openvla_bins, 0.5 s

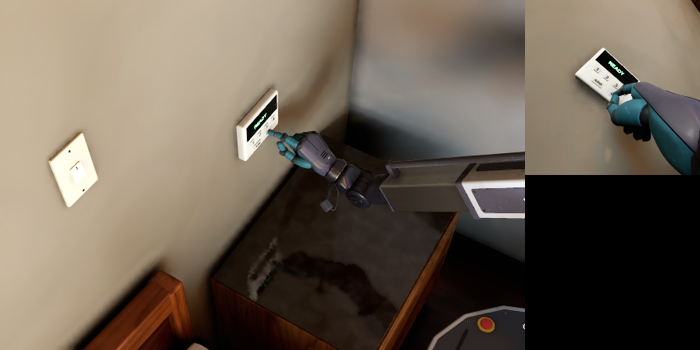R 46 -67 1696, -77 -16 62, -32 -74 -59, 0, tips 33 78 94, 28 109 116, 5 29 74, -8 26 68, -19 28 65. Camera 2036, -3 -64 -77

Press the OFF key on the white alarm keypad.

136 140 119 128 128 128 0 128 128 128 128 129 128 128 128 128 128 128 128 128 128 128
